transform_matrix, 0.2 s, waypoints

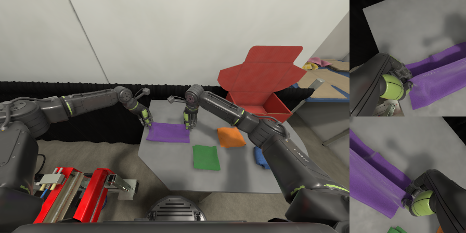R 492 -69 834, -51 0 -86, 86 1 -51, 0, tips 16 44 123, 21 56 126, 4 48 125, -13 47 122, -28 49 109. L 511 138 838, -51 -37 -78, -85 7 52, 0, tips 14 -45 122, 22 -55 125, 4 -57 124, -13 -52 122, -28 -54 109. Base. Head 0 48. Camera 103 1 1359, 67 0 -74, 0 -100 0
right matrix: -0.006 0.859 -0.513 0.492 1.000 0.005 -0.002 -0.069 0.001 -0.513 -0.859 0.834; gripper: 0.000; thumb: 0.016 0.044 0.123; index: 0.021 0.056 0.126; middle: 0.004 0.048 0.125; ring: -0.013 0.047 0.122; little: -0.028 0.049 0.109
left matrix: 0.142 -0.849 -0.509 0.511 -0.926 0.068 -0.371 0.138 0.350 0.524 -0.776 0.838; gripper: 0.000; thumb: 0.014 -0.045 0.122; index: 0.022 -0.055 0.125; middle: 0.004 -0.057 0.124; ring: -0.013 -0.052 0.122; little: -0.028 -0.054 0.109
base: 0.000 0.000 0.000
head: -0.001 0.837

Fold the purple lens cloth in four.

right matrix: -0.005 0.825 -0.565 0.504 1.000 0.005 -0.003 -0.069 0.001 -0.565 -0.825 0.823; thumb: 0.017 0.054 0.119; index: 0.020 0.047 0.123; middle: 0.005 0.044 0.123
left matrix: 0.171 -0.815 -0.554 0.523 -0.927 0.056 -0.370 0.137 0.332 0.577 -0.746 0.826; thumb: 0.016 -0.052 0.119; index: 0.021 -0.048 0.122; middle: 0.004 -0.055 0.123; ring: -0.013 -0.053 0.122
